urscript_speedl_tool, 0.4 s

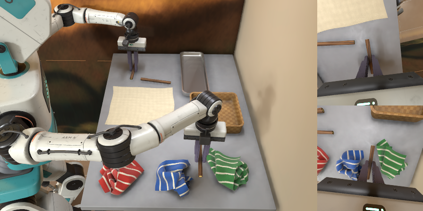R 146 869 658, 0 100 0, 100 0 -8, 14. L -124 922 1253, -1 100 0, -99 -1 11, 15. Base. Camera 938, 0 68 73, 100 0 0

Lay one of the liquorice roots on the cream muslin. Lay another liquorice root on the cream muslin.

speedl(in_tool([0.087, -0.062, -0.029, -0.01, -0.02, -0.02]), a=5) # right
rq_move(234) # right
speedl(in_tool([0.000, 0.000, 0.000, 0.00, 0.00, 0.00]), a=5) # left
rq_move(234) # left
set_base([0.000, 0.000, 0.000])
